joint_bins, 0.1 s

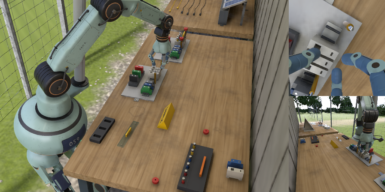R joints -71 34 85 -9 56 59, 160 542 79, -3 4 -100, 96 29 -2, 33, tips 0 -38 147, 15 9 147, -15 8 146. Torso joints 228. Base. Camera 895 -664 935, -46 65 -60, 82 57 0

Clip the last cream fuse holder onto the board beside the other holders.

129 128 128 128 128 126 58 128 128 128 128 128 128 128 128 128 128 128 128 128
